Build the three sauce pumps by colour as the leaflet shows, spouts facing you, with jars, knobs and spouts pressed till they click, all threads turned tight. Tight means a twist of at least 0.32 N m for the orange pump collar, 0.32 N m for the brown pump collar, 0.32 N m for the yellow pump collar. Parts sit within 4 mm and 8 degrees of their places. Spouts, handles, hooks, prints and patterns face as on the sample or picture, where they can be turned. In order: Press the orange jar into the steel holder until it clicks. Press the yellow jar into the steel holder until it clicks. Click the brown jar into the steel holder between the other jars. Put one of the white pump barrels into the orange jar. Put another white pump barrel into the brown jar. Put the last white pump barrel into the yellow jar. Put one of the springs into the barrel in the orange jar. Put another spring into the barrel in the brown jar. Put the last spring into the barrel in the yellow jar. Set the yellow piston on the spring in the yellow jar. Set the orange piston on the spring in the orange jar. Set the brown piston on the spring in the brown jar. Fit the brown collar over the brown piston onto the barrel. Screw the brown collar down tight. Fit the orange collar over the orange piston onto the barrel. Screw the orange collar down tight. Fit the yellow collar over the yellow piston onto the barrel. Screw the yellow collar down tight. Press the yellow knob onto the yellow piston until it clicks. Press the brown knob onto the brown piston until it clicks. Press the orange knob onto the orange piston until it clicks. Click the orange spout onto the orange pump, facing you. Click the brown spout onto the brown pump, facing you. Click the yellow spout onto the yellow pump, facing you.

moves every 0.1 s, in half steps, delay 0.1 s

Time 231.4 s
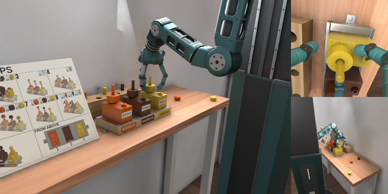C517 R510571514501600500549500413064t500454653i532518652m467519653e565533457

R500500500500480500500t500501500
Rt500504499i492496499m509495498
Rt500504500i499500500m501500500
Rt500506499i497498499m504498499
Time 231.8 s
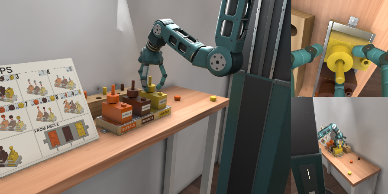C517 R510571514501600500558499419052t500461652i527516652m473516652e565533456

Rt500501501i499500501m501500501
Rt500505500i497498500m504498500
Ri497498501
Rt500506500i496498500m503498500
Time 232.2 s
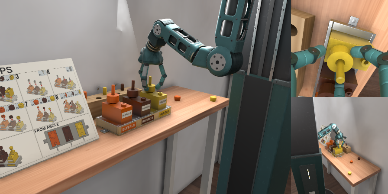C517 R510571514501600500558499419045t500467653i526515652m474515652e565533457

Rt500505500i501500500m499500500
Rt500501499i497498499m503498499
R500500500500502500500t500506497i490494496m510494496
R500500500500504500500t500511495i482490492m518490492
